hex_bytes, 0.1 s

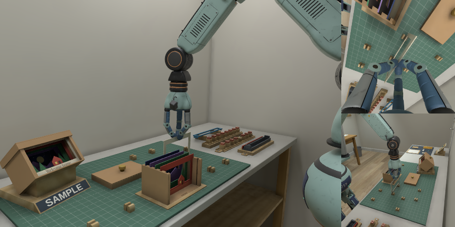R 28 226 854, 0 100 0, -76 0 65, 0, tips 0 -8 147, 5 4 146, -6 4 146. Base. Camera 349, 0 17 98, 100 -2 0

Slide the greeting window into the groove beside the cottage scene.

8417C270C800800800FB6800800800800800800800800800800800800
